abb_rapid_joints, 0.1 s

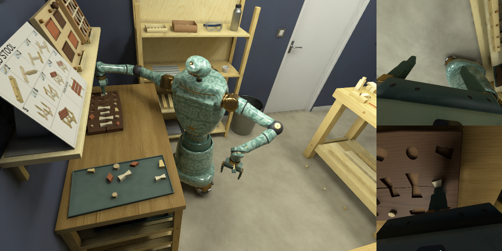R joints 122 109 -92 74 126 -129 -132, 244 -736 916, 0 0 -100, -62 -79 0, 0. L joints 26 81 -45 124 86 -81 67, 347 383 701, 0 0 -100, 0 -100 0, 110. Torso joints 213. Base. Camera 1332 429 1869, -71 -28 -64, -42 90 8
T_ROB_R: MoveAbsJ [121.6,109.4,-91.7,73.9,126.3,-128.7,-132.0], vmax, fine, tool0;
T_ROB_R: g_MoveTo 0.0;
T_ROB_L: MoveAbsJ [25.7,81.3,-45.3,124.4,85.7,-81.1,67.3], vmax, fine, tool0;
T_ROB_L: g_MoveTo 110.0;
Set_torso [212.5];
Set_base [0.0,0.0,0.0];

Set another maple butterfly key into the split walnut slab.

T_ROB_R: MoveAbsJ [121.8,109.4,-92.3,73.8,126.1,-128.2,-132.4], vmax, fine, tool0;
T_ROB_L: MoveAbsJ [25.8,81.2,-45.2,124.4,85.7,-81.3,67.4], vmax, fine, tool0;
Set_base [-0.1,-0.1,0.0];
